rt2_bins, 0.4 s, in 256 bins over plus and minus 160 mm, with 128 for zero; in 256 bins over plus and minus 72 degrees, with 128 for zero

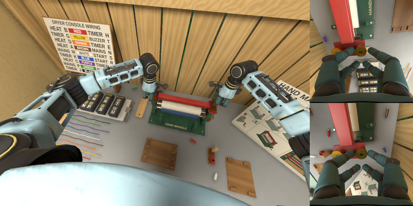R 549 -233 1019, 0 0 -100, 99 -10 0, 27, tips 18 -22 131, 19 21 131, -19 10 127, -19 -10 127. L 496 134 1019, 0 0 -100, -99 11 0, 28, tips 18 22 131, 19 -23 131, -19 -11 129, -19 11 129. Base. Camera 121 16 1549, 53 13 -84, 24 -97 0

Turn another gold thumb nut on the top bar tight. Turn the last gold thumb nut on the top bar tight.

0 139 135 128 128 128 216 192 129 128 128 128 128 128 128 135 130 128 121 130 118 122 128 128 128 216 191 128 128 128 128 129 128 128 121 130 128 135 130 128 128 128
